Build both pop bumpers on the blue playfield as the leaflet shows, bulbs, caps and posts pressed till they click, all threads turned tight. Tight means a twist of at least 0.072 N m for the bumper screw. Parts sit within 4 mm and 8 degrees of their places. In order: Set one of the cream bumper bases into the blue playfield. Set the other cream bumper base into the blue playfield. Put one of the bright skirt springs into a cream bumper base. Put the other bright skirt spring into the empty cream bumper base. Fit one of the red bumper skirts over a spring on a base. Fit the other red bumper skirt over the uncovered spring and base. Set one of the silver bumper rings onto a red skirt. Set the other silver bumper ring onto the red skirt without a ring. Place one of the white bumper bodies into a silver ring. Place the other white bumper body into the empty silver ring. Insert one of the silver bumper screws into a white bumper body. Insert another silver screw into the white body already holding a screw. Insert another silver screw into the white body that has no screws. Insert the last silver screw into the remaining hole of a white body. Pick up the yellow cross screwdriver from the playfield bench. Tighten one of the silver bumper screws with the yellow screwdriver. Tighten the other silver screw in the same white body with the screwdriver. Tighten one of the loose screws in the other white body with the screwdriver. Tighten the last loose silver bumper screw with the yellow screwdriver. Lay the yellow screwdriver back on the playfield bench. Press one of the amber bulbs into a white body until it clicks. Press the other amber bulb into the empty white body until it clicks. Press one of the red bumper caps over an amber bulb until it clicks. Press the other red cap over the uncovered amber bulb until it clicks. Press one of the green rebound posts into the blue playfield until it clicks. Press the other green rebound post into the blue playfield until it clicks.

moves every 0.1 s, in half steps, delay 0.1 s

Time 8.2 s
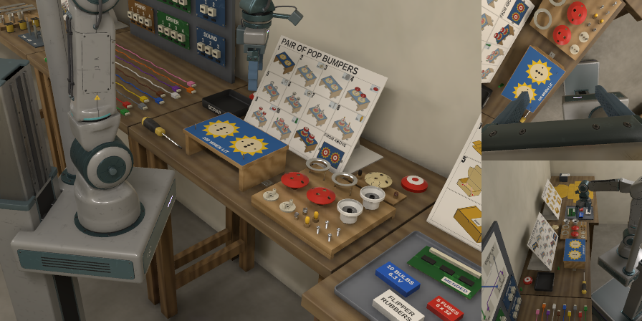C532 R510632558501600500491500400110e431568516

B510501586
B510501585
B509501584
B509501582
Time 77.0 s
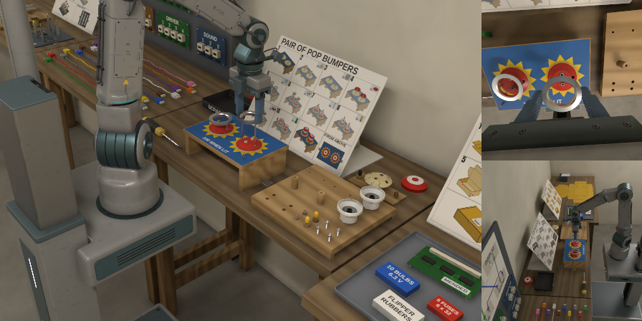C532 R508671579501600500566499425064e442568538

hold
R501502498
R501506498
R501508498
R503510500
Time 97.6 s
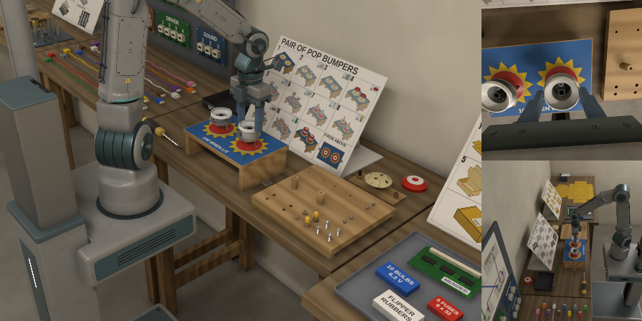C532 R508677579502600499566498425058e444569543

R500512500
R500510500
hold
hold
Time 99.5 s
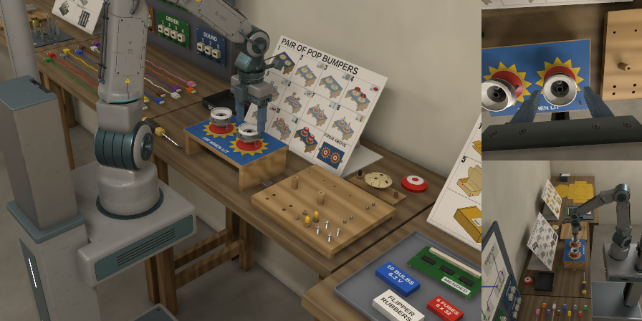C532 R509676577502600499566498425072e444568542

R546498424500500500460
R552500413500500500460
R555500410500500500460
R556500411
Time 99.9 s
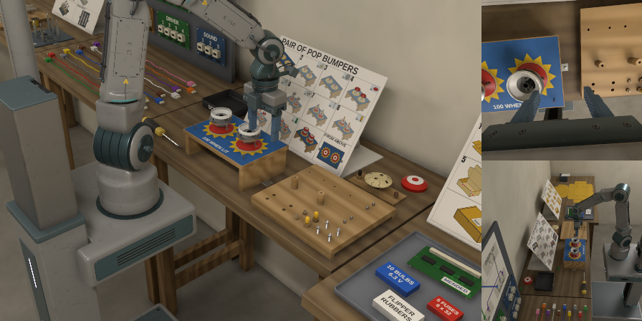C532 R519675562502600499566498425072e447569541

R555500413
R555500413500500500500
R554500412500500500461
R555500410
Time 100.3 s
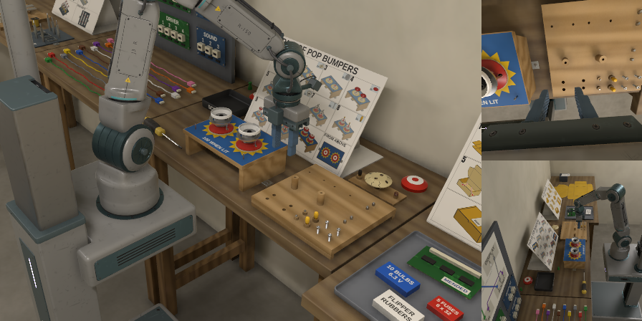C532 R531675542501600499566498425031e455571545

R555500410
R555506413e568526510
R554514415500500500500e574530505
R549530423e576534496
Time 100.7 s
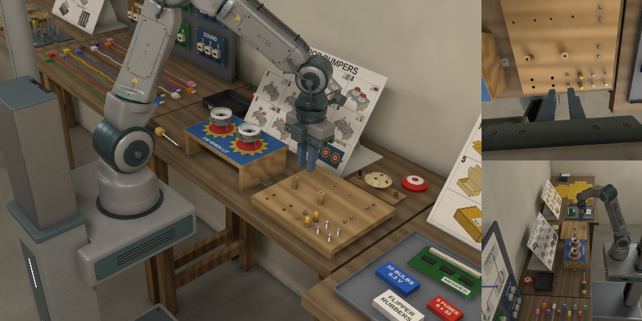C532 R543676522501600499566499425018e468575547

R543548434e573536491
R530564452e565536492
R519574471e555534494
R510568485e542528496
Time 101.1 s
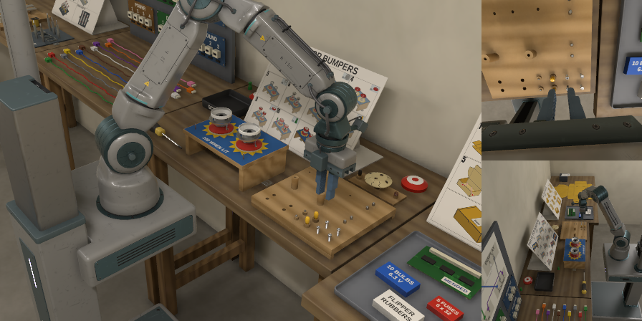C532 R552686508500600499566499425018e484583546

R504552493e530520499
R500530500
R499512502
hold
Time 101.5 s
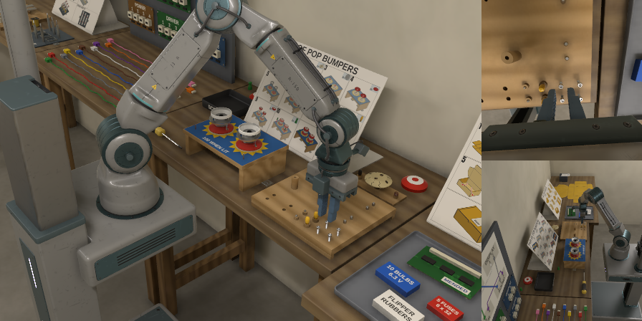C532 R553697506500600499566499425018e491588545

hold
R500500500
R500508500
R500518500
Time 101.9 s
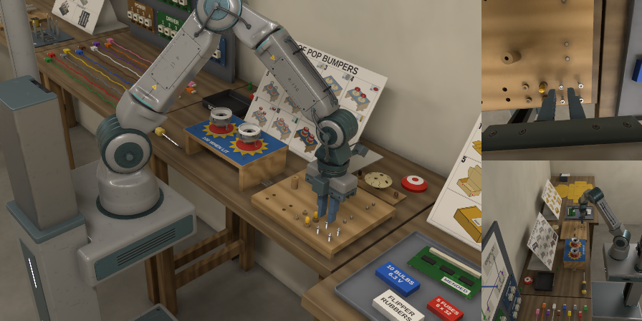C532 R553698506500600499566499425018e491588545

R500520500
R500518500
R500510500
hold
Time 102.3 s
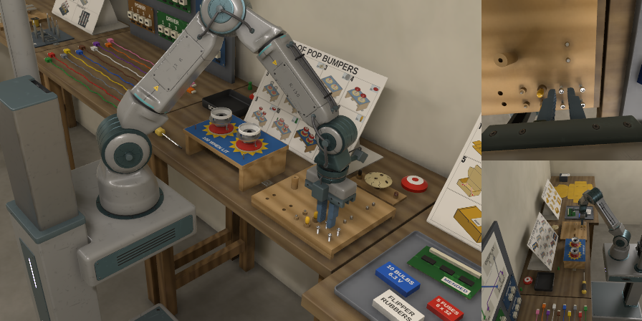C532 R553702506500600499566499425018e493590545

hold
R498500499500500500481
hold
R500500500
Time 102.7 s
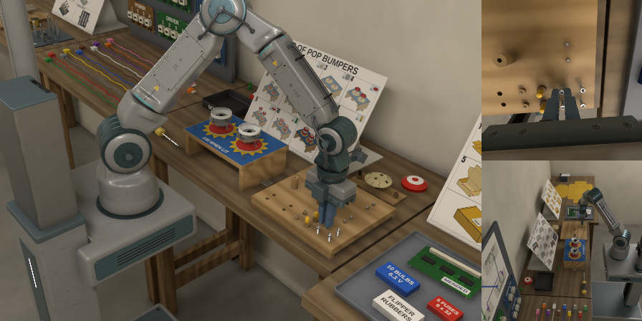C532 R553702506500600499566499425008e494590545

hold
R500490500
R500474500
R499448502
R497422503
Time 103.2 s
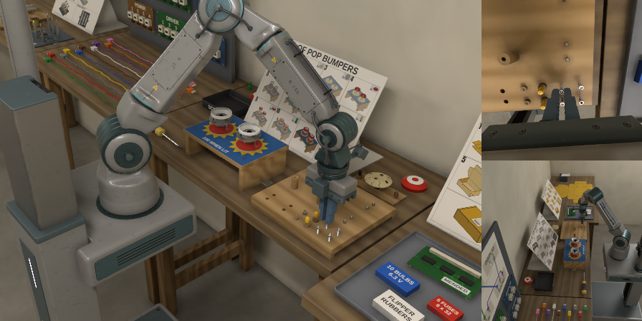C532 R553698506500600499566499425008e492589545

R492404509
R485398518e439464504
R476404535e431464507
R466416553e424462504
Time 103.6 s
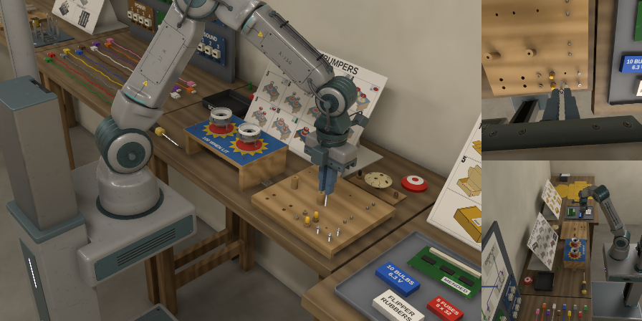C532 R551680508501600499566499425008e481581545

R455434566
R446456580
R442476587502500501500
R441488589
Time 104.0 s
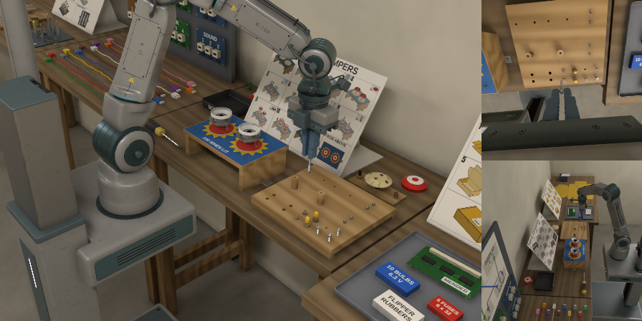C532 R541664525501600499566498425008e463573544

R440496590
R440500590
R441502592
R441500592
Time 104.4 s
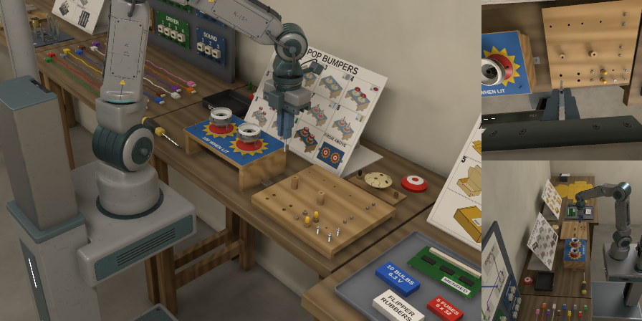C532 R528664545501600499566499425008e448568537

R441500592
R440500590
R440500590
R441498592
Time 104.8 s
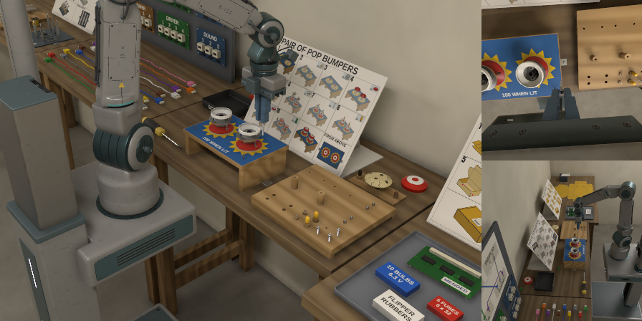C532 R514664565501600500566499425008e442567531

R441500592
R441500592
R441500589500500500500
R441500589
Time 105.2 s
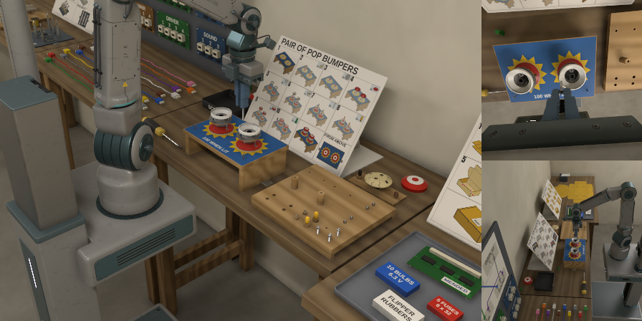C532 R501664585501600500566499425008e440567532

R447500581
R457504566
R474512543
R489526519
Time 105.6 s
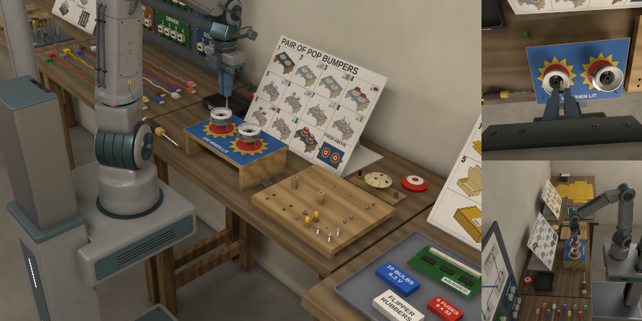C532 R491664601501600500566499425008e440568538

R498526506
hold
hold
hold
